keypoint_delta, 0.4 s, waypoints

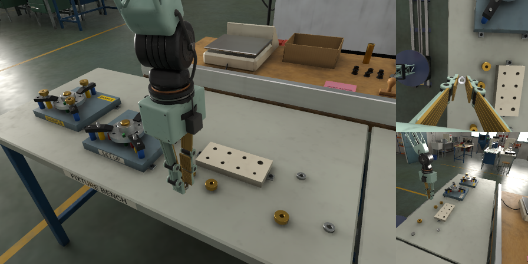R -62 495 490, 1 100 -1, 58 0 81, 24. Base. Camera 579, -3 58 81, 100 5 0

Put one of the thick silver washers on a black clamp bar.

R406446612503499510491499494 B500500500
